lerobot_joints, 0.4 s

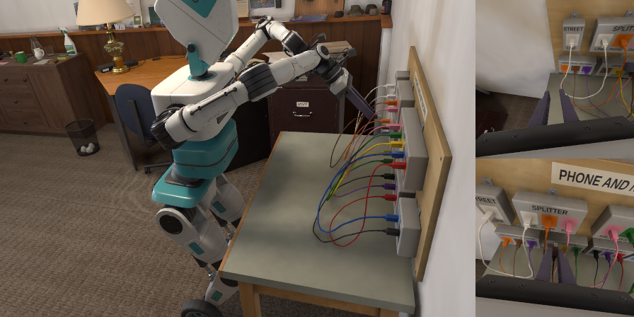R joints 118 -4 -105 71 -100 73 -102, 617 77 243, 67 0 -74, 0 -100 0, 14. L joints 137 58 -115 126 -103 81 -98, 501 282 252, 64 18 -74, 27 -96 0, 25. Torso joints 288. Base. Camera 582 -1064 769, -32 79 -52, 95 30 -11
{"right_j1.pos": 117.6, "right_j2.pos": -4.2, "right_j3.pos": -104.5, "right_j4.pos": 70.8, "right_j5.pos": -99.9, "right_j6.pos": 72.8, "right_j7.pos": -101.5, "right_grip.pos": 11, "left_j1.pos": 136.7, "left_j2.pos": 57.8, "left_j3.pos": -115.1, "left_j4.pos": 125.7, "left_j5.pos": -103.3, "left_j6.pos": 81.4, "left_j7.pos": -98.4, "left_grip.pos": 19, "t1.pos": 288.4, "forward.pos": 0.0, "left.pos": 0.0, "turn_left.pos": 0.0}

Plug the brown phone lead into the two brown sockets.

{"right_j1.pos": 111.4, "right_j2.pos": -6.2, "right_j3.pos": -111.0, "right_j4.pos": 70.9, "right_j5.pos": -104.9, "right_j6.pos": 66.4, "right_j7.pos": -95.8, "right_grip.pos": 0, "left_j1.pos": 138.0, "left_j2.pos": 59.5, "left_j3.pos": -116.1, "left_j4.pos": 127.2, "left_j5.pos": -104.2, "left_j6.pos": 87.7, "left_j7.pos": -92.3, "left_grip.pos": 19, "t1.pos": 288.2, "forward.pos": 0.0, "left.pos": 0.0, "turn_left.pos": 0.0}
